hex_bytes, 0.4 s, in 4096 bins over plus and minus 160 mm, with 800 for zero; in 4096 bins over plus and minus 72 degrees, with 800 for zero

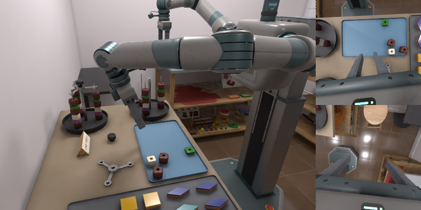R 37 260 1332, 0 100 0, -25 0 97, 128. L -65 387 644, 30 95 12, 36 0 -93, 37. Base. Camera 496, 0 44 90, 100 -1 0

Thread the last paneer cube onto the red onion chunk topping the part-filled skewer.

8007FA7FE80080080000079CBC0A0D7E780184EB52800800800
